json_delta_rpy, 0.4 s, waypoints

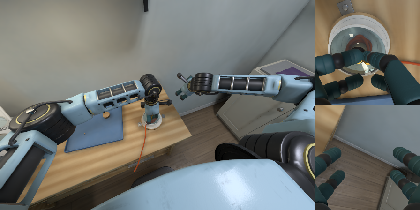R 482 -338 111, 62 -16 -76, 34 -82 45, 66, tips 19 -41 126, 19 41 125, -19 41 125, -19 -41 126. L 396 -110 67, 0 -1 -100, -96 29 0, 0, tips 2 -1 133, 19 -13 106, -19 -13 106, -19 12 105. Base. Camera 122 -30 553, 56 -22 -80, -36 -93 0

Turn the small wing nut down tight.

{"right": {"position": {"x": 0.0, "y": 0.2, "z": 0.1}, "rotation": {"roll": -0.1, "pitch": 0.0, "yaw": 0.0}, "thumb": {"thumb_x": 0.0, "thumb_y": -0.5, "thumb_z": -0.3}, "index": {"index_x": 0.0, "index_y": 0.9, "index_z": 0.1}, "middle": {"middle_x": 0.0, "middle_y": 0.5, "middle_z": 0.3}, "ring": {"ring_x": 0.0, "ring_y": -0.5, "ring_z": -0.2}}, "left": {"position": {"x": 1.6, "y": 12.5, "z": -0.3}, "rotation": {"roll": 0.1, "pitch": 0.1, "yaw": 0.0}, "thumb": {"thumb_x": -1.4, "thumb_y": 3.3, "thumb_z": 0.6}, "index": {"index_x": 0.0, "index_y": 0.0, "index_z": -0.6}, "middle": {"middle_x": 0.0, "middle_y": 0.0, "middle_z": -0.1}, "ring": {"ring_x": 0.0, "ring_y": 0.1, "ring_z": -0.1}}, "base": {"forward": 0.1, "left": -0.1, "turn_left": 0.0}}
